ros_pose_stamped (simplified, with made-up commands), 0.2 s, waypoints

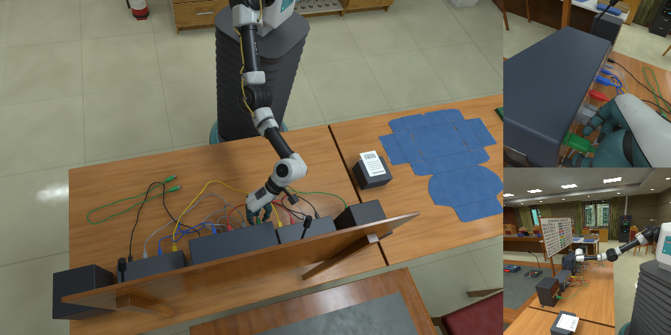R 483 -667 166, 31 -23 -92, -58 -81 0, 14, tips 15 26 124, 15 68 126, 6 44 71, -10 41 64, -22 40 58. Base. Camera 598 -995 1231, -22 40 -89, 78 62 8
pose: {position: {x: 0.4826, y: -0.6674, z: 0.1663}, orientation: {x: 0.933, y: -0.301, z: 0.188, w: 0.062}}
gripper: {position: 0.0143}
thumb: {thumb_x: 0.0146, thumb_y: 0.0265, thumb_z: 0.1240}
index: {index_x: 0.0153, index_y: 0.0676, index_z: 0.1256}
middle: {middle_x: 0.0063, middle_y: 0.0439, middle_z: 0.0714}
ring: {ring_x: -0.0097, ring_y: 0.0405, ring_z: 0.0643}
little: {little_x: -0.0216, little_y: 0.0398, little_z: 0.0579}
base: {forward: 0.0000, left: 0.0000, turn_left: 0.000}

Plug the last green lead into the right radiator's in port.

pose: {position: {x: 0.4820, y: -0.6672, z: 0.1666}, orientation: {x: 0.933, y: -0.301, z: 0.188, w: 0.061}}
gripper: {position: 0.0136}
thumb: {thumb_x: 0.0145, thumb_y: 0.0263, thumb_z: 0.1240}
index: {index_x: 0.0149, index_y: 0.0676, index_z: 0.1255}
middle: {middle_x: 0.0063, middle_y: 0.0437, middle_z: 0.0734}
ring: {ring_x: -0.0097, ring_y: 0.0405, ring_z: 0.0659}
little: {little_x: -0.0215, little_y: 0.0396, little_z: 0.0590}
